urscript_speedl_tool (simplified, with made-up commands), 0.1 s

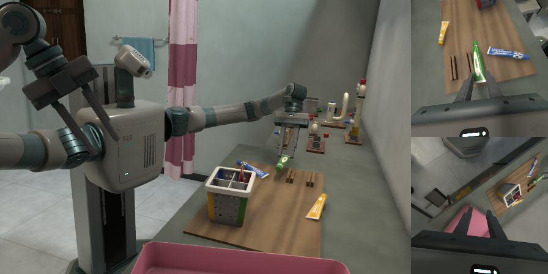R -205 217 622, 48 87 9, 75 -47 47, 42. L 324 416 1130, -18 84 -51, -90 7 43, 34. Base. Camera 486, 1 30 95, 100 -4 0

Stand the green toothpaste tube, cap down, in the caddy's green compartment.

right: speedl(in_tool([0.000, 0.000, 0.000, 0.00, 0.00, 0.00]), a=5)
right: rq_move(171)
left: speedl(in_tool([0.175, -0.023, -0.055, 0.13, -0.41, 0.58]), a=5)
left: rq_move(194)
set_base([0.000, 0.000, 0.00])
